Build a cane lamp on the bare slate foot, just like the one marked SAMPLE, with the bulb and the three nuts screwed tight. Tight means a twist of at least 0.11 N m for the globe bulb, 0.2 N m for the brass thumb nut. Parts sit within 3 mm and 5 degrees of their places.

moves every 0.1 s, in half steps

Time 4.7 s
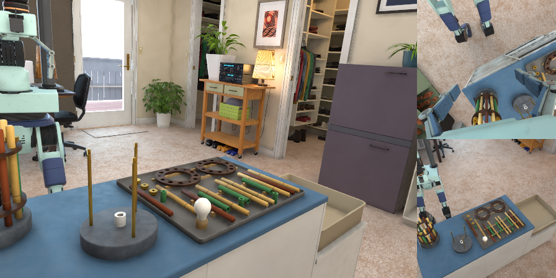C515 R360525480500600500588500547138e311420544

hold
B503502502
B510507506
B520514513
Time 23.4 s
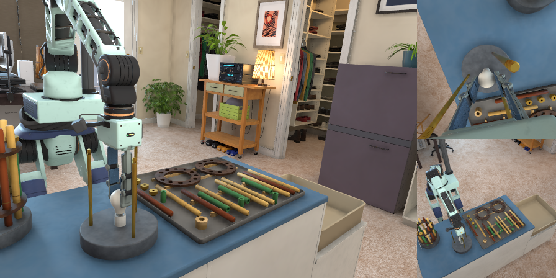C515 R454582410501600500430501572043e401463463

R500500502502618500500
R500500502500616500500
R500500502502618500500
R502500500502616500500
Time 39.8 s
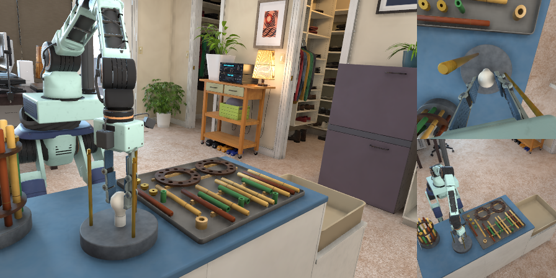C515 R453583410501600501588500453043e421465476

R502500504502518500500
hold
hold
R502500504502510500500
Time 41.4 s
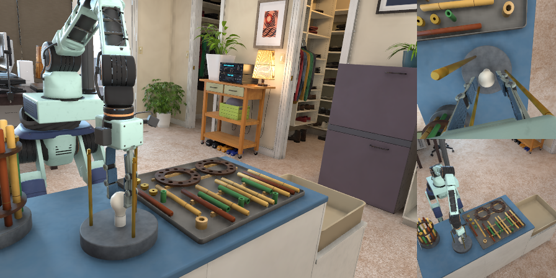C515 R454580410502600502578500438053e421464477

R500420502
R498394502
R498378500
R501378506502504500477
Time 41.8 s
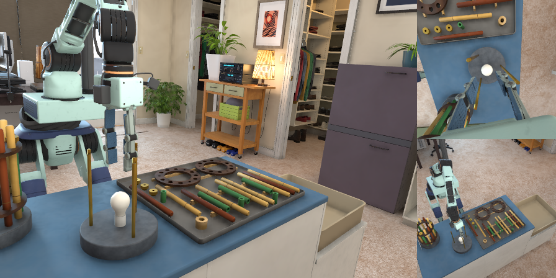C515 R453557411502600502578500438053e417454482

R513392531507512491500
R523418562512524481500
R532464590520534470500
R539510607523540466500
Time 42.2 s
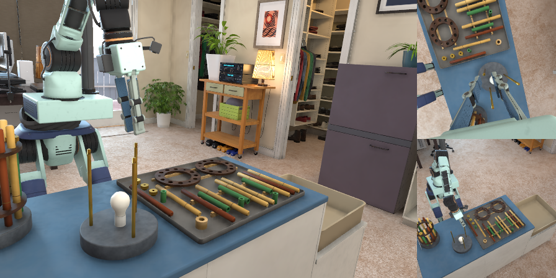C515 R459543426520597510563495423030e409442490

R543536609525542464500
R543546609525542464500
R539560599521540466500
R534580589520536470500e491500493
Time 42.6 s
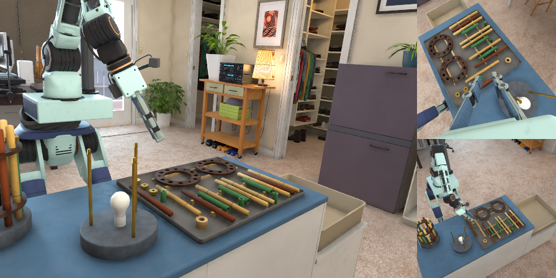C515 R468555449548586515535497406030e402435496

R524600566514526479500
R518616545511518485500
R510620523507510489500
R503614510502504496500
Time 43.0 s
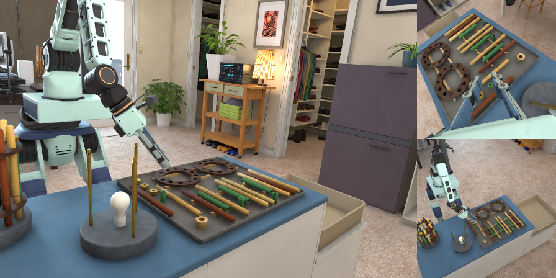C515 R471579458558580515523501403030e405444484

R500590502
R500562500500500500500
R500530498
hold
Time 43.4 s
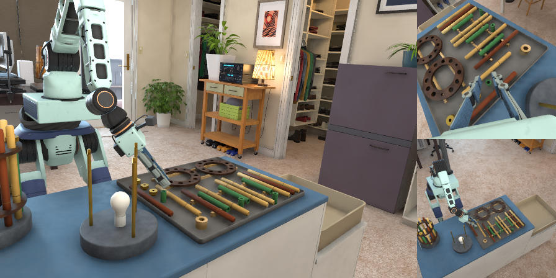C515 R471590458558580514523501403030e409453476

R500500500
hold
hold
R500512502
R498524504500500502500
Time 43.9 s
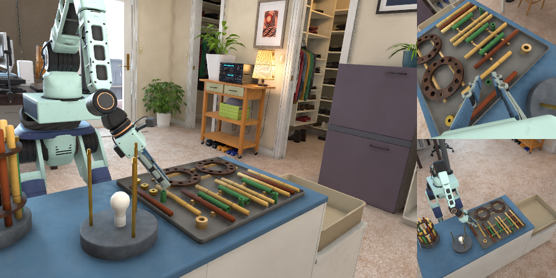C515 R471592459558580514523501403030e409454476

R498534502
R500536500
R500534500
R500526500
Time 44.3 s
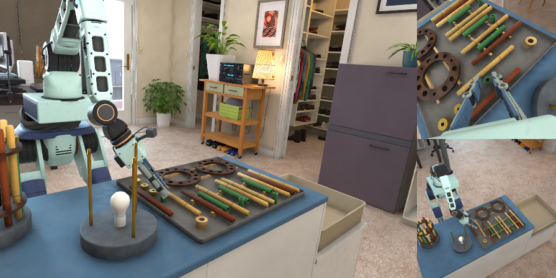C515 R471600459558580515523501403030e412459472

R500516500
hold
R500502498
R500500500500500500470
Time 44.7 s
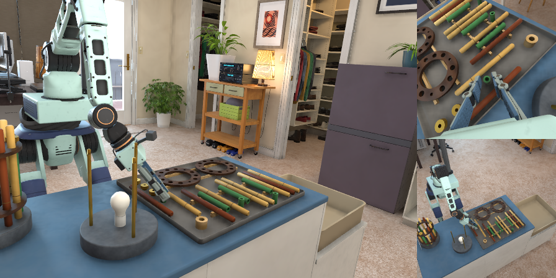C515 R471601459558580514523501403030e412461471

hold
hold
hold
hold
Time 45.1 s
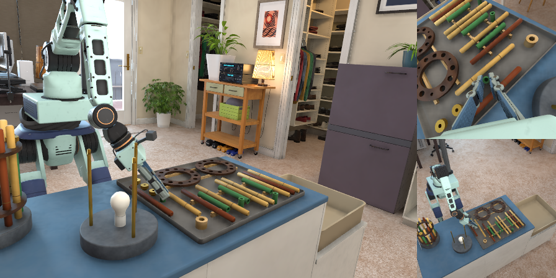C515 R471601459558580515523501403016e412461471

hold
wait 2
R500480500
R498456500
R498426500e485442541
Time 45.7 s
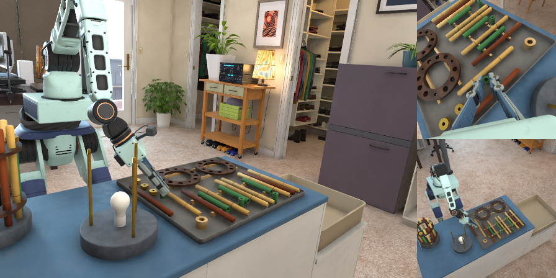C515 R471596459558580514523501403016e411457474

R500402498
R499386490
R498384474502496500500
R498398448502492500500
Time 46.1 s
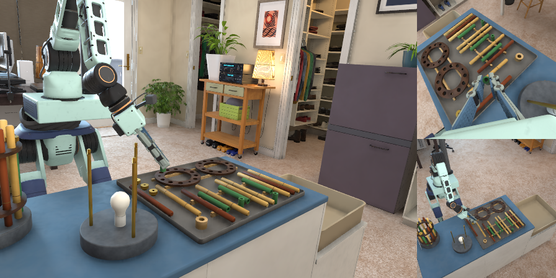C515 R470573456558580515524501403016e404442486

R495414422500488500500
R492428404500488500500
R491438394500488500500
R493442390500486500500
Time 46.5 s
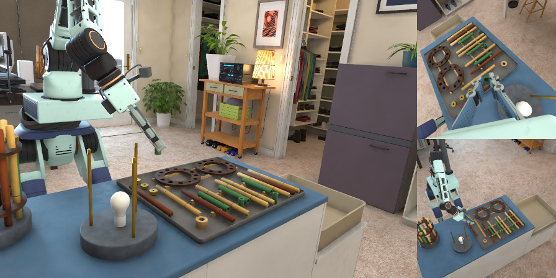C515 R469556436556581520532501405016e402442484

R493444390500486498500
R493444392500488498500
R493446394500488498500
R494454400500488498500
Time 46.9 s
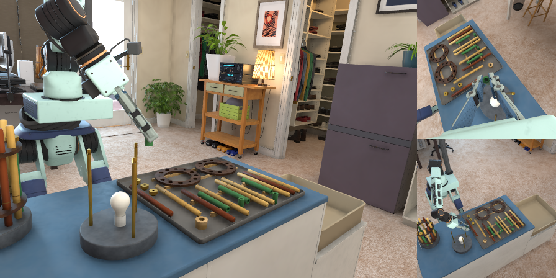C515 R468543413553581526542502409016e403454471

R494466406498488498500
R497496438
R502524472500498498500
R503526492
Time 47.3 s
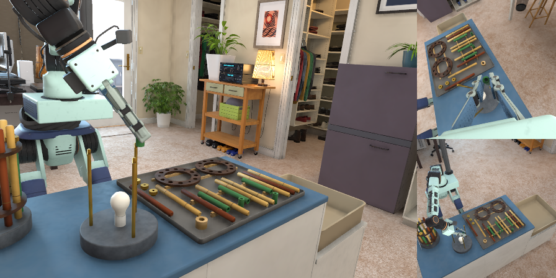C515 R467541399552580529547502412016e402468460

R502512496
hold
hold
hold
R500502500
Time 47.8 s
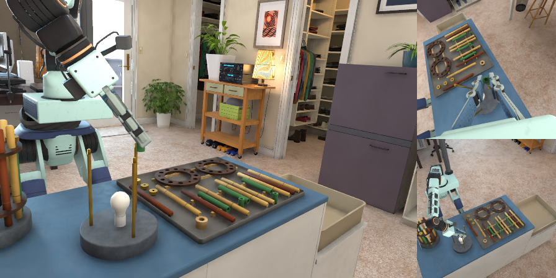C515 R467543398552580529547501412016e402469460

R496504498
R492506497
R490506497
R492508497
